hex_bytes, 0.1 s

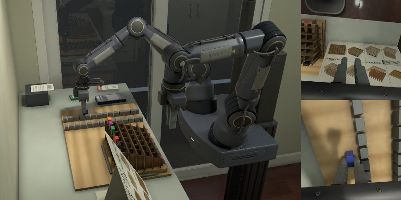R -289 937 1634, 0 100 0, 19 0 -98, 12. L 90 642 1052, 0 100 0, 28 0 -96, 14. Base. Camera 987, 2 47 88, 100 -4 0

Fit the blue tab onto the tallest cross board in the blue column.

81785E6EE7FE7FB855FFF800800800800800800DF7800800800
